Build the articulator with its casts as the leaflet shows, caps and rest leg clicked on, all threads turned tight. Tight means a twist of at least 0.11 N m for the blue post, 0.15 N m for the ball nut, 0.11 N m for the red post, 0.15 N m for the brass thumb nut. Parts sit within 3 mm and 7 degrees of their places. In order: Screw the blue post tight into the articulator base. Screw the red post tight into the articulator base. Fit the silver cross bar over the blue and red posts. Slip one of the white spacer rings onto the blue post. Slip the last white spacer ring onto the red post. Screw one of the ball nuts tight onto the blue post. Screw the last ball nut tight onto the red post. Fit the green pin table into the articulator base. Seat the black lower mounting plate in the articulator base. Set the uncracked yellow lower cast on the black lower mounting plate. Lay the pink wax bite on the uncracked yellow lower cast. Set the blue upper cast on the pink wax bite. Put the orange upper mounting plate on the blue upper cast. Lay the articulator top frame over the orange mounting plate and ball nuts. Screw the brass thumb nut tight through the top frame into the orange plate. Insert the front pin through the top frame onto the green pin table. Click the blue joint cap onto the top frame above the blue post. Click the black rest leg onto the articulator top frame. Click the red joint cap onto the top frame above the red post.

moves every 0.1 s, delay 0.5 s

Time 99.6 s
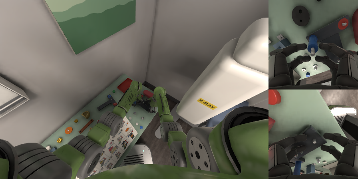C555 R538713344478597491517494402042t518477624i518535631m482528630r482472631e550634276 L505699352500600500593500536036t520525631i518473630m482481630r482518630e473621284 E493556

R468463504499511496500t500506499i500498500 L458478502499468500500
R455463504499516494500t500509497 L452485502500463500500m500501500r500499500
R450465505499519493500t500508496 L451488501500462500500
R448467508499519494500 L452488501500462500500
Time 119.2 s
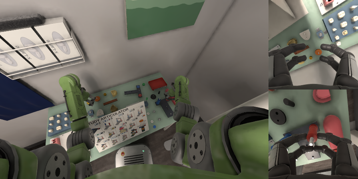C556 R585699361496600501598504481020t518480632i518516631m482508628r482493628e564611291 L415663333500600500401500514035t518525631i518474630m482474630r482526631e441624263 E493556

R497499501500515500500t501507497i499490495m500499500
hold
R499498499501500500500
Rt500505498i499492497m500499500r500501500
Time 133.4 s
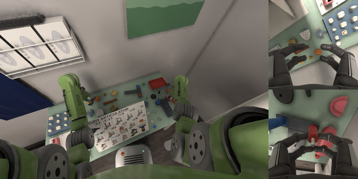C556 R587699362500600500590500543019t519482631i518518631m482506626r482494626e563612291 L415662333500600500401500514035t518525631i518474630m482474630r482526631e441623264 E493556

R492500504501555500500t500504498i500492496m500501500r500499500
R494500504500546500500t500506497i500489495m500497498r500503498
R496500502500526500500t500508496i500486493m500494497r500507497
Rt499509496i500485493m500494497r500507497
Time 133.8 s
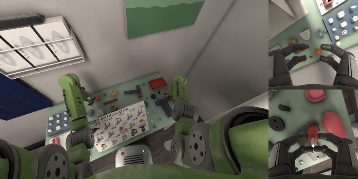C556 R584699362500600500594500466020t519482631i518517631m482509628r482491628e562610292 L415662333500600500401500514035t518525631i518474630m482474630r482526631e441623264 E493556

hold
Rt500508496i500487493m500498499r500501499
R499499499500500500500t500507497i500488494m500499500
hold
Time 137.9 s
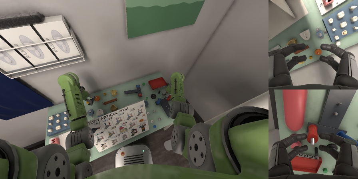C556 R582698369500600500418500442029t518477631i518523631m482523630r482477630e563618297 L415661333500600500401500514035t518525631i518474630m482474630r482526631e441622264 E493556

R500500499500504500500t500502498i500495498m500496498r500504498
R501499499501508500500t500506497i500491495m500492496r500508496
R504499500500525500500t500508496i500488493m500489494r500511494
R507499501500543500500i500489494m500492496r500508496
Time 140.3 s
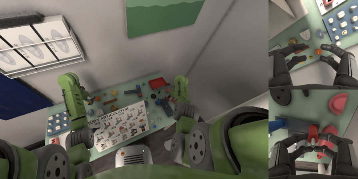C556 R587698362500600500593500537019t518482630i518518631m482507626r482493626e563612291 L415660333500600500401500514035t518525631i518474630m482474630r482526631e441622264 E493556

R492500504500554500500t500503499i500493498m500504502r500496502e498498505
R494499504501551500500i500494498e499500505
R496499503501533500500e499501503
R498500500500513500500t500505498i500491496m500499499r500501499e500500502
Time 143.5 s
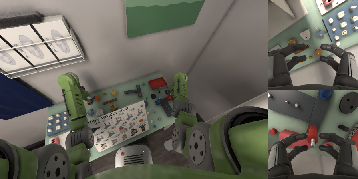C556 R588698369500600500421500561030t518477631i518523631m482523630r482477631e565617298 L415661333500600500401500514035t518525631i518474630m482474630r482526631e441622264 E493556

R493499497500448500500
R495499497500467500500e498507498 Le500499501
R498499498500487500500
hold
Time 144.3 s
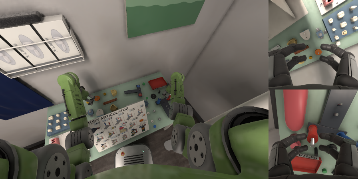C556 R582698369500600500421500439030t518477631i518523631m482523630r482477631e562621296 L415660333500600500401500514035t518525631i518474630m482474630r482526631e441621264 E493556

R500497499
hold
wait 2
R500499499500502500500t500505500i500495500m500496500r500504500
R500499500500503500500m500495500r500505500
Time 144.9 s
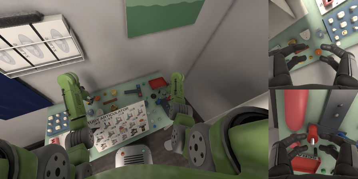C556 R583697369500600500420500439030t518477631i518523631m482523630r482477631e562621296 L415660333500600500401500514035t518525631i518474630m482474630r482526631e441621264 E493556

R500499500500504500500i500495500m500495500r500505500
R500499499500504500500t500498500i500495500m500495500r500505500
R500499499500504500500t500500499i500497499m500498499r500502499
R500499500500508500500t500504497i500493496m500495497r500505497
R503499501501525500500t500508496i500490494m500491495r500509495
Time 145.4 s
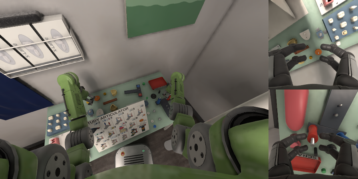C556 R583697369500600500419500441025t518479631i518521631m482521630r482479631e562621296 L415660333500600500401500514035t518525631i518474630m482474630r482526631e441621264 E493556

R506499502501543500500t500508496i500489494m500491495r500509495
R508499500500552500500t500510496i500487494m500492496r500508496
R509499499500554500500t500510496m500495498r500505498
R508499497500555500500i500486494m500497500r500503500
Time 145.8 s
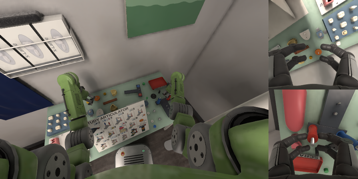C556 R583697369500600500416500446022t518479631i518518631m482516630r482484630e562620296 L415660333500600500401500514035t518525631i518474630m482474630r482526631e441621264 E493556

R507499495500555500500
R506499494500555500500
R506500493500555500500t500508496i500488494m500499500r500501500e502500497 Le500499501
R504500491500555500500t500506497i500490496m500501501r500499501e501501495
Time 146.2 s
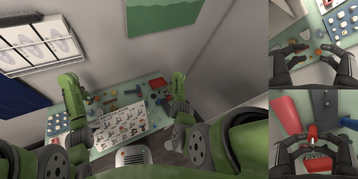C556 R585697370500600500400500504019t518481630i518517630m482507625r482493625e564618297 L415660333500600500401500514035t518525631i518474630m482474630r482526631e441621264 E493556

R502499490500555500500t500505498i500492497m500503502r500497502e500501494
R501500490500555500500t500504498i500493497m500504502r500496502
R499500490500555500500t500503499i500494498m500504502r500496502
R497500490500555500500i500495498m500504502r500496502
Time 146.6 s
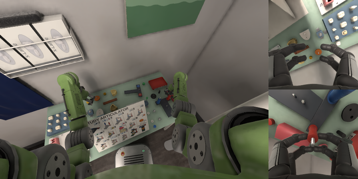C556 R588697369500600500433500574019t518482631i518517631m482507626r482493626e565617297 L415660333500600500401500514035t518525631i518474630m482474630r482526631e441621264 E493556

R496500491500555500500t500504498i500493497m500501500r500499500
R495500491500555500500t500506497i500489495m500497498r500503498
R493500493500554500500t500508496i500486493m500493496r500507496
R492500494500554500500t500509496i500485493m500493496r500507496
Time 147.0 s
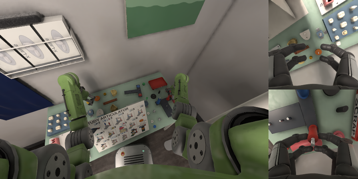C556 R590698366500600500506500600020t518482631i518518631m482510628r482490628e565618293 L415661333500600500401500514035t518525631i518474630m482474630r482526631e441621263 E493556

R491500495500555500500
R491499497500555500500t501507496m500498499r500502499
R491499499500555500500t501506497i500487494m500500501r500501500
R491500500500555500500t500505497i500488495m500501501r500499501e497497503
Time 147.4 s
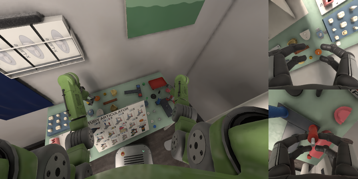C556 R588698362500600500576500565020t518482631i518518631m482510628r482490628e564617291 L415661333500600500401500514035t518525631i518474630m482474630r482526631e441621264 E493556

R491500502500555500500t500504498i500490496m500502502r500498502e498497504
R492500504500555500500i500492497m500503502r500496502
R494500504500551500500t500503499i500493498m500504502r500496502
R496499503500533500500i500494498
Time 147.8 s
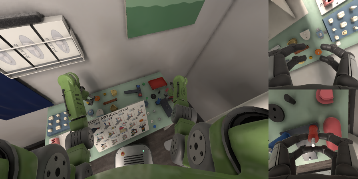C556 R585698361500600500600500492019t518483631i518518631m482507626r482493626e562615290 L415661333500600500401500514035t518525631i518474630m482474630r482526631e441621264 E493556

Ri500493497
Rt500505498i500490496m500498499r500502499
Rt500507497i500487494m500494497r500506497
Rt500506497i500489495m500495497r500505497
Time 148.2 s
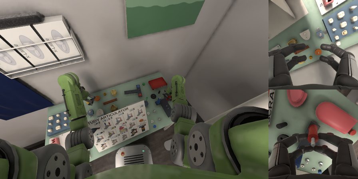C556 R582698363500600500564500424020t519482631i518518631m482509628r482491628e561613292 L415661333500600500401500514035t518525631i518474630m482474630r482526631e441621264 E493556

R499499498501498500500t500502499i500496499m500501500r500499500
R500499497501494500500t500499500i500501500m500505502r500495502
R502500495500476500500t500498500i500502500m500505502r500495502
R504500494500457500500t500498500i500502500m500505502r500495502
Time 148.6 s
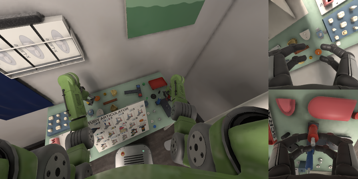C556 R581698364500600500548500413020t518482631i518518631m482510628r482490628e561612293 L415661333500600500401500514035t518525631i518474630m482474630r482526631e441621264 E493556

R506499494500448500500t500498500i500503500m500504501r500496501
R507499495500446500500t500495500i500506500m500508501r500492501
R508499497500446500500t500497500i500505499m500508501r500492501
R508500498500446500500t500499500i500502499m500507501r500493501
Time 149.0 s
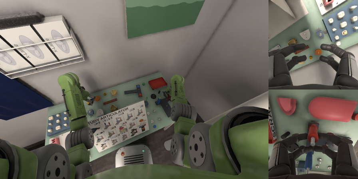C556 R581698363500600501555500416022t518481631i518519631m482510628r482490628e561613291 L415661333500600500401500514035t518525631i518474630m482474630r482526631e441621264 E493556

R508499500500446500500i500499500
R508499501500449500500i500498500
R505498501500467500500e502504502
hold
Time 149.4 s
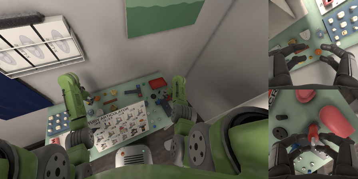C556 R584699361500600500597500476030t518477631i518523631m482517629r482483629e562615290 L415661333500600500401500514035t518525631i518474630m482474630r482526631e441621264 E493556

hold
hold
R500500499500501500500t500504500i500497500m500498501r500502501
R500500499500502500500t500506500i500495500m500495501r500504501
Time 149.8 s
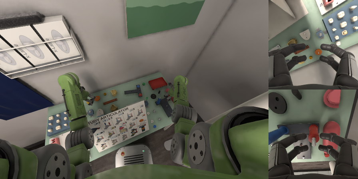C556 R587699362500600500588500547030t518477631i518523631m482522630r482478630e563617291 L415661333500600500401500514035t518525631i518474630m482474630r482526631e441621264 E493556

R500500499500503500500i500495500m500495500r500505500
R499499499501503500500t500504500i500499500m500495500r500505500
R499499499501503500500t500498500m500494500r500505500
R499499499500503500500r500505500
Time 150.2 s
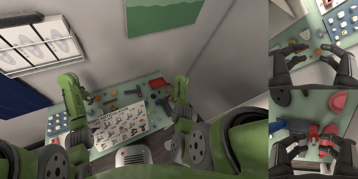C556 R587698362500600500586500551029t518478631i518522631m482522630r482478630e563616291 L415660333500600500401500514035t518525631i518474630m482474630r482526631e441621264 E493556

R499499499500503500500m500495500r500505500
R499500499500502500500m500494500r500505500
R499504498m500494500r500505500
R499507498500502500500m500494500r500505500
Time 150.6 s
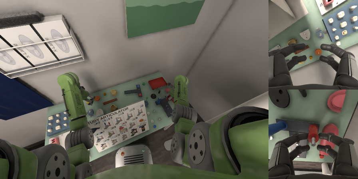C556 R587698362500600501588500547023t518482631i518520631m482516631r482484631e563616290 L415660333500600500401500514035t518525631i518474630m482474630r482526631e441621264 E493556

R499506497500507500500m500495500r500505500
R498502497500513500500t500505498i500495497m500496497r500504497
R497500498500516500500t500512494i500484492m500487490r500513490
R497499498500516500500t500517490i500476485m500479482r500521483
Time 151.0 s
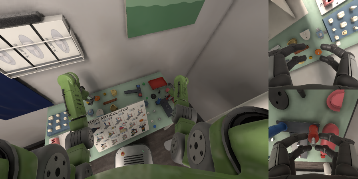C556 R587699362500600500590500545025t518480631i518520631m482509631r482490631e563616290 L415660333500600500401500514035t518525631i518474630m482474630r482526631e441621264 E493556

R498498499500510499500t500517490i500474483m500477481r500523482
R499498499500504499500t500518490i500473483m500477482r500523483
hold
Rt500517490
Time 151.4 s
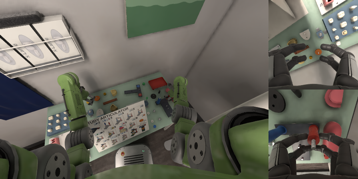C556 R586700361500600500595500530020t518483630i518519630m482505630r482493630e563617290 L415660333500600500401500514035t518525631i518474630m482474630r482526631e441621264 E493556

Ri500472482
hold
hold
R500502499t500513492i500477486m500481486r500519487e501494503
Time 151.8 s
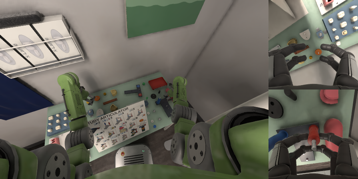C556 R586700361500600500598500521019t518485630i518519631m482505629r482494629e563616290 L415660333500600500401500514035t518525631i518474630m482474630r482526631e441621264 E493556

R500505498501501500500t500509495i500482491m500486492r500513492
R499505498500507500500t500508496i500484492m500487493r500512493
R498505498499514501500t500510495i500481490m500485490r500515491
R497504498499517501500t500512494i500479489m500482488r500517489
R497504498499516500500t500514492i500477487m500480485r500519486
R498504498499511500500t501516491i500475485m500478483r500521484
